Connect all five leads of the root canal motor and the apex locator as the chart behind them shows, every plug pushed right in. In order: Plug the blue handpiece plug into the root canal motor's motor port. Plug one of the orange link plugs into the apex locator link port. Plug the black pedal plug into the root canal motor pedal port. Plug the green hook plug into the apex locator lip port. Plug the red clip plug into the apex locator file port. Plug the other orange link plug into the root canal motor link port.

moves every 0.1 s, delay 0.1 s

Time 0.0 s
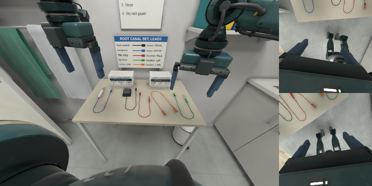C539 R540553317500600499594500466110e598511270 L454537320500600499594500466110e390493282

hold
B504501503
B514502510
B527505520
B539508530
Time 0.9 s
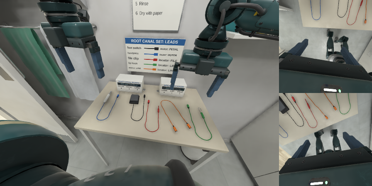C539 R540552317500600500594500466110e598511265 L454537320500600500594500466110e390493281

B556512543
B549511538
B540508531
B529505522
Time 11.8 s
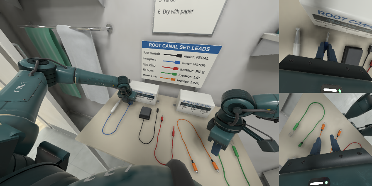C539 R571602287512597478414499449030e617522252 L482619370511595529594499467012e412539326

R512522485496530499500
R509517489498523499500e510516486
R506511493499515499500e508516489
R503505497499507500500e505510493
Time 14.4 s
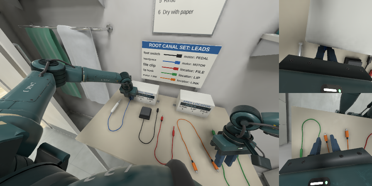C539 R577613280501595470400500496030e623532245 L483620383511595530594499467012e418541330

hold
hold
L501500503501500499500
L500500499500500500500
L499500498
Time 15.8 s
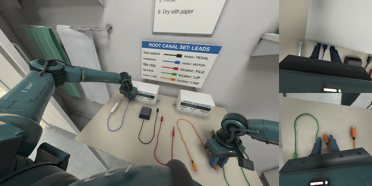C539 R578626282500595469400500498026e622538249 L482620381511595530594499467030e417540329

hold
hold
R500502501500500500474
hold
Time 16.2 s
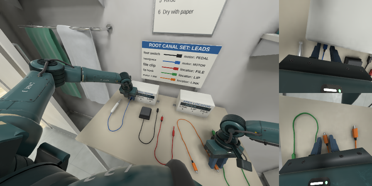C539 R578627282501595469400500498026e622538249 L482620382511595530594499467030e417540329

R499502500
hold
hold
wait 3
R500492499 L499490497
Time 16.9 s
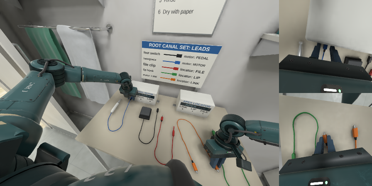C539 R578627282501595470400500498012e622538249 L482620382511595530594499467030e417540329

R500480500500499501500 L499480493
R499466503501495500500e500482495 L507475485
R498461507500489500500 L517476477
R496472513499479500500 L528485472
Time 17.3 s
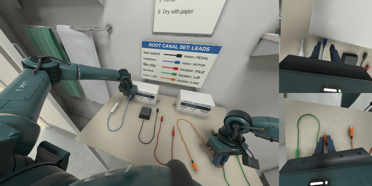C539 R578618282501595470400500495012e622534247 L483613378511595530594499467030e415537328

R495488518499471500500 L537494470
R494497521500467499500 L540499469e529495509
R494499521501466499500 L540499468e531494508
R493499521500466500500 L539498468500501500500e531496507
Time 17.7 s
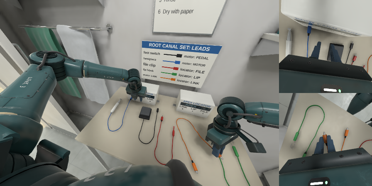C539 R575611289513595472410500456012e618530255 L497608365510595530594500467030e423534330

R493499521500467500500 L536498471e530499506
R493499522501467500500 L528499478e525499504
R492499521501467500500 L518501485499500500500e516500502
R492499521500467500500 L508500493e508498500
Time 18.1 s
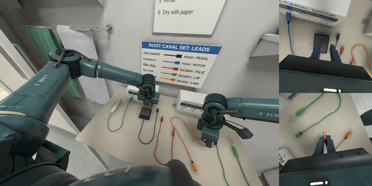C539 R572611299525595483443500418012e612529263 L512608352510595530594500467030e435533332

R492499522500467500500 L502500498e502500500
R492499523500467500500 Le499500500
R491499522501466500500
R491499521501466500500
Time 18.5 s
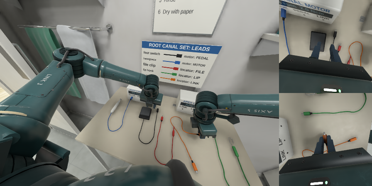C539 R569610308531595497490500400012e608527268 L515608350510595529594500467030e438533332

R491498522500467500500
R490498522500467500500
R489499522501467500500e496497503
R490499522501467500500
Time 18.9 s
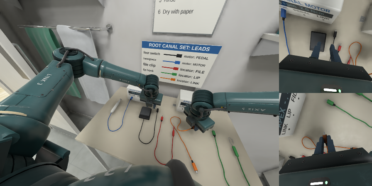C539 R565609318528595513540500409012e606527270 L515608350510595529594500467030e438532332

R490499521500466500500
R489499521500466500500
R490501522501468500500
R495509526501474500500
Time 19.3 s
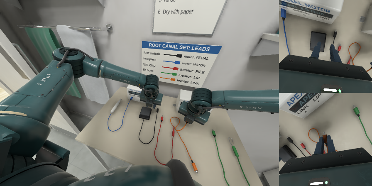C539 R560609328518595525580500440012e605527271 L515608351510595529594500466030e438533332

R500518530500481500500
R505522529500489500500
R507522525
R507515518
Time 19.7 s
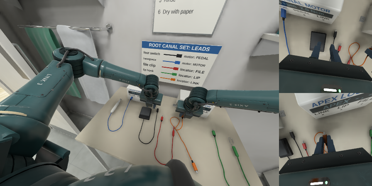C539 R560615340510595530594501467012e603533274 L515608350510595529594500467030e438533332

R504507512
R502502506
hold
hold
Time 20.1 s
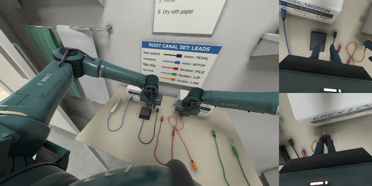C539 R562619346510595530594501467012e601536276 L515608351510595529594500467030e438533332

hold
hold
R501499501
R505499504
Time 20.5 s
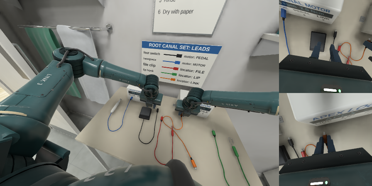C539 R562619346510595530594501467012e601536276 L515608351510595529594500467030e438533332

R508499508500500499500
R508500509
R506500509
R504500508
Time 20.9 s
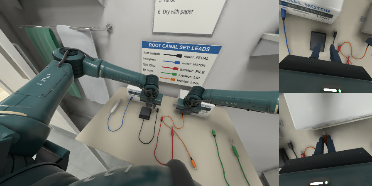C539 R565619348510595530594500467012e601537276 L515608351510595529594500467030e438533332

R503500507
R503500508501501500500
R504500509502501499500
R505500511
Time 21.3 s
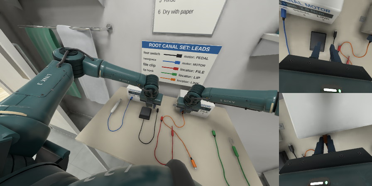C539 R566619351510595530594500467012e600538277 L515608351510595529594500467030e438533333

R505500512502500499500
hold
hold
R502500503501500500500
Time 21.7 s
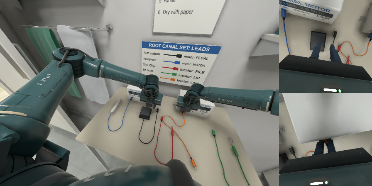C539 R567619354511595530594500467012e599539279 L515608351510595529594500467030e438533333

R501500499
R500500498500500500500
hold
hold
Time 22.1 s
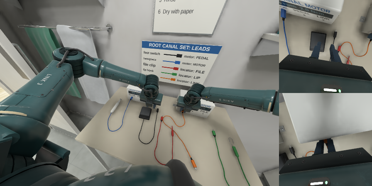C539 R566619353510595530594500467012e599538277 L515608350510595529594500466030e438533332

R500500499500500500518 L507502504500499500500
L516506509500498500500
L524509512500496499500
L528511515500495499500
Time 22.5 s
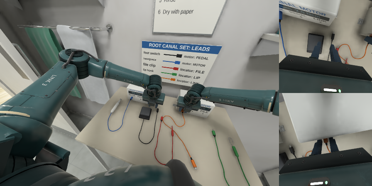C539 R566619353510595530594500467028e599538278 L519610353510595529595500469030e441534333

L523509513500496499500
R500498499 L516506508
R499489496 L508502504500499500500
R499480492
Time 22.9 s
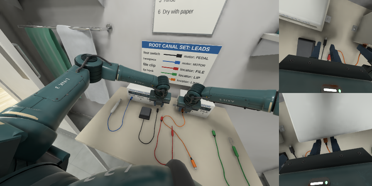C539 R566618352510595530594500467030e600538277 L528613358509595529596499473030e452538333

R507477482
R518480473500501500500
R529490466 L500500500
R535500463
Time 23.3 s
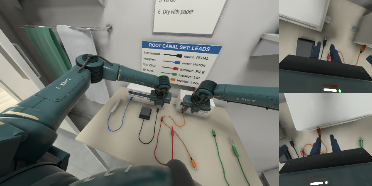C539 R574609341511595530594500466030e610531267 L528613358509595529597499474030e453538333

R538505462499500500500
R538505462e527499457
R536505463e523500457
R534504466499501500500e519503459
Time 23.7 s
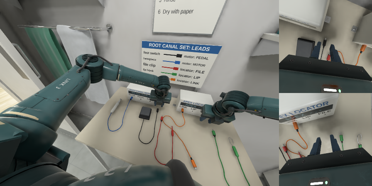C539 R588611326511595530594500466030e619531253 L528613358509595529597499474030e453538333

R526503473e514503466
R517502482
R508501492
hold
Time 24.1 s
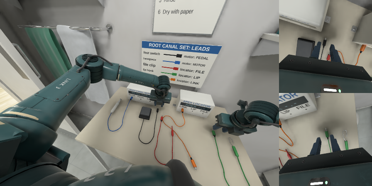C539 R598612316511595529594500465030e625533237 L528613358509595529597499474030e453538333

hold
hold
hold
L500509500500501500500
L500520501
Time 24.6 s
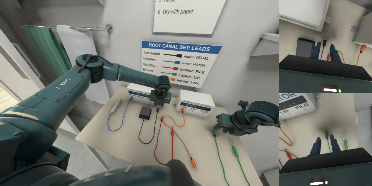C539 R598612316511595529594500465030e625533237 L528613358509595529596499474030e453538333

L500528501499501500500
L500529501
L500522501500501500500
L500513500
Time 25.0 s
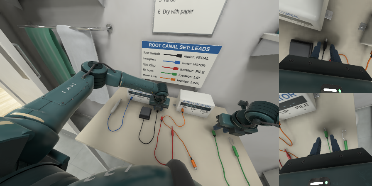C539 R598612316511595529594500465030e625533237 L528625358509596528596499472030e454544333

L500506500
L500502500
hold
L500501500500500500470
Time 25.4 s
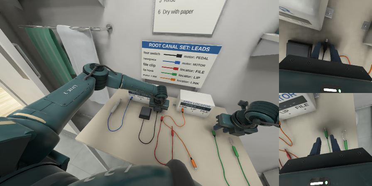C539 R598612316511595529594500465030e625533238 L528627359509595528596499472030e455546333

hold
hold
hold
hold
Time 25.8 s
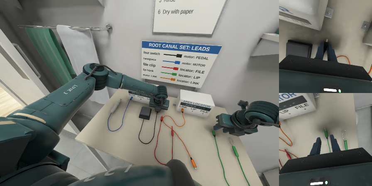C539 R598612316511595529594500465030e625533238 L528627358509595529596499472013e455546333

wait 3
L500491500
L498480500
L491470500
L480468499500501500500
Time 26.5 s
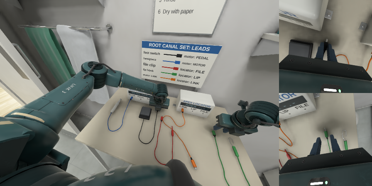C539 R598612316511595529594500465030e625533237 L528623358510595528596499472012e454543333

R500500500 L467477498
L455489497500502500500
L450496497500502500500
L452499498499502500500e454493492
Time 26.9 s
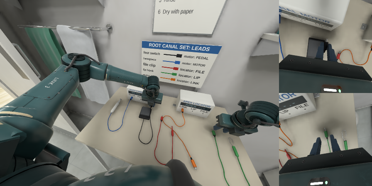C539 R598612316511595529594500465030e625533237 L514613358510595529595499470012e438537333

L460504506499502501500
L472510515500502501500
L488516522
L502517524
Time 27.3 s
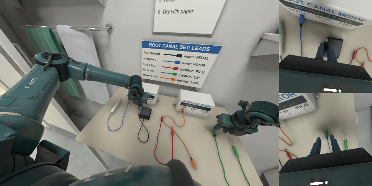C539 R598612316511595529594500465030e625533237 L497614360511595528594499467012e422536330

L506511519
L505504512
L502501506
hold
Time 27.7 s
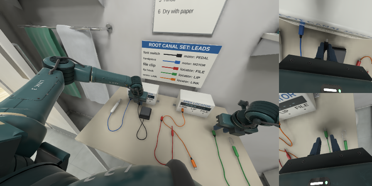C539 R598612316511595529594500465030e625533237 L498619369511595528594499467012e426539331

hold
hold
L500500500
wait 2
L499500502
L497500507
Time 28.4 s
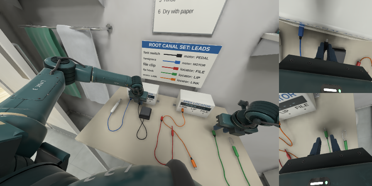C539 R598612316511595529594500465030e625533237 L498619369511595528594499467012e426539331

L497500510
L499500509
L501500508
L502500507
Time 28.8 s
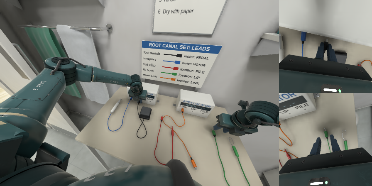C539 R598612316511595529594500465030e625533237 L498619373511595528594499467012e427540331

L502500507501500500500
L503501508
L504501510502500499500
L504501512
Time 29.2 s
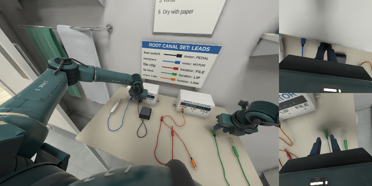C539 R598612316511595529594500465030e626533238 L499620375511595528594499467012e428541332

L504501512
L503501508502500499500
hold
hold
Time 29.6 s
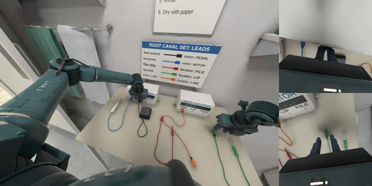C539 R598612316511595529594500465030e626533238 L499620377511595529594499467012e429541333

L502500506501500499500
L501500503
L500500501501500500500
L500500499500500500500
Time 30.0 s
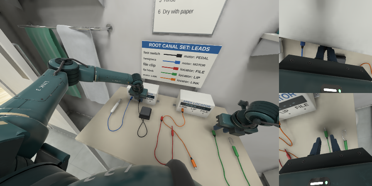C539 R598612316511595529594500465030e625533238 L499619376511595529594499467012e429541332

L500500498
hold
hold
R502509502 L500500498500500500518
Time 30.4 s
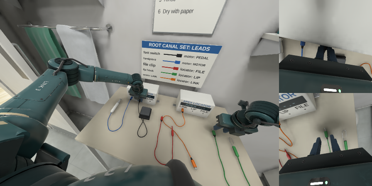C539 R598612316511595529594500465030e625533237 L499619376511595529595499467012e428541332

R503520504500499500500
R502528504
R502529504501499500500e499518508
R502523503e500516504
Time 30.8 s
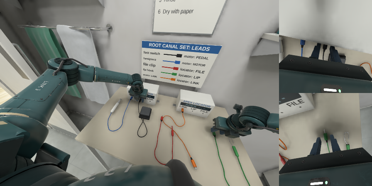C539 R599621318511595529594500466030e625536240 L499620376511595529594499467030e428541332

R501514500e500510501
R500506500
hold
hold
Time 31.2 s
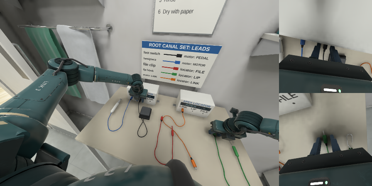C539 R600626318511595530594500466030e625540241 L499620376511595529595499467030e428541332

R499501500500500500469
hold
hold
hold
